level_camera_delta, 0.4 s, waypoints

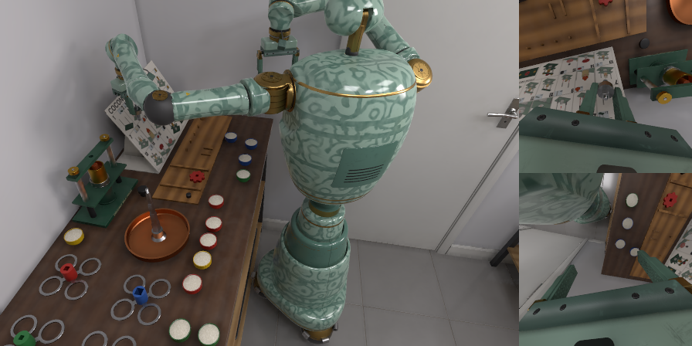R 82 518 1093, 1 100 0, -96 1 -27, 110. L -401 630 1014, 1 100 0, -55 1 -83, 28. Base. Camera 892, 3 67 74, 100 -4 0

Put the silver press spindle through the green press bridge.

L434487366499501500473 B500500500
